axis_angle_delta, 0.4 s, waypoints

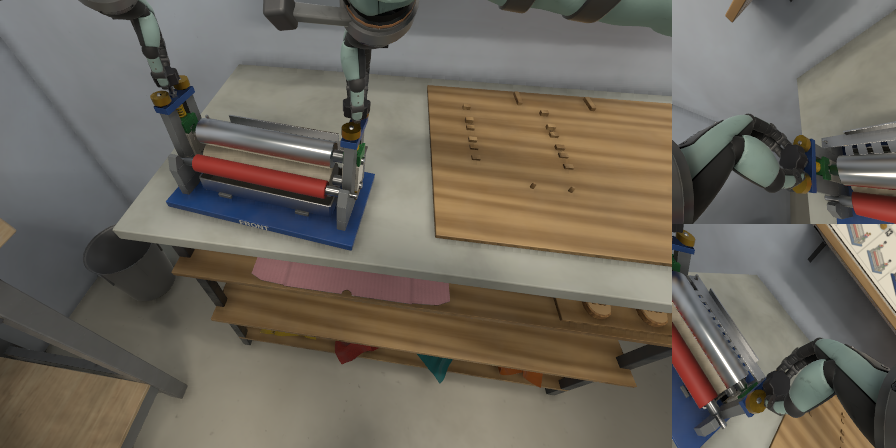R 591 -24 193, -3 1 -100, 100 -4 -3, 30, tips 11 18 104, 17 60 105, 3 60 104. L 668 245 194, -4 3 -100, -93 -36 2, 27, tips 13 -19 104, 18 -60 105, 4 -58 104. Base. Head 0 34. Camera 233 0 401, 62 0 -78, 0 -100 0

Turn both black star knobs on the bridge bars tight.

right position: 0.2 0.1 0.1; rotation: -0.01 -0.01 -1.00 26.4; gripper: 1.4; thumb: 0.5 2.0 -0.5; index: 0.0 -1.1 -0.3; middle: 0.0 -0.1 0.0
left position: 0.1 0.1 0.0; rotation: -0.01 0.00 -1.00 43.2; gripper: 1.2; thumb: 0.1 -2.0 -0.6; index: -0.1 1.5 -0.4; middle: 0.0 0.5 -0.1
base: 0.0 0.0 0.0
